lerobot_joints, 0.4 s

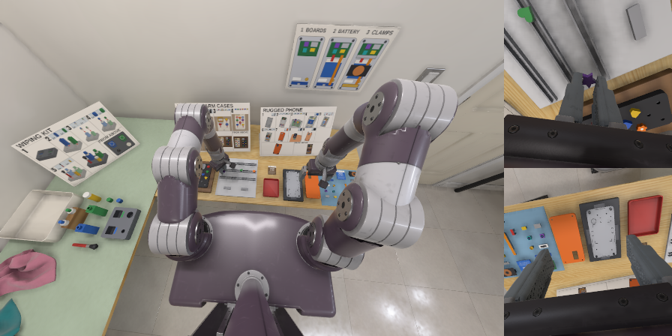R joints 11 10 34 118 0 18 -11, 336 -242 1050, 0 0 -100, 0 100 0, 94. L joints 2 59 22 87 2 12 48, 450 197 865, 0 -1 -100, -79 62 -1, 17. Torso joints 853. Base. Camera 8 4 1711, 48 3 -88, 6 -100 0
{"right_j1.pos": 11.0, "right_j2.pos": 10.3, "right_j3.pos": 34.1, "right_j4.pos": 118.0, "right_j5.pos": 0.3, "right_j6.pos": 17.6, "right_j7.pos": -11.2, "right_grip.pos": 100, "left_j1.pos": 1.5, "left_j2.pos": 59.0, "left_j3.pos": 22.4, "left_j4.pos": 86.7, "left_j5.pos": 2.4, "left_j6.pos": 11.7, "left_j7.pos": 48.0, "left_grip.pos": 18, "t1.pos": 852.9, "forward.pos": 0.0, "left.pos": 0.0, "turn_left.pos": 0.0}

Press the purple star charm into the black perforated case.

{"right_j1.pos": 10.9, "right_j2.pos": 10.3, "right_j3.pos": 34.1, "right_j4.pos": 118.0, "right_j5.pos": 0.1, "right_j6.pos": 17.6, "right_j7.pos": -11.0, "right_grip.pos": 100, "left_j1.pos": 15.3, "left_j2.pos": 56.7, "left_j3.pos": 25.5, "left_j4.pos": 91.0, "left_j5.pos": 0.7, "left_j6.pos": 6.5, "left_j7.pos": 36.3, "left_grip.pos": 0, "t1.pos": 852.9, "forward.pos": 0.0, "left.pos": 0.0, "turn_left.pos": 0.0}
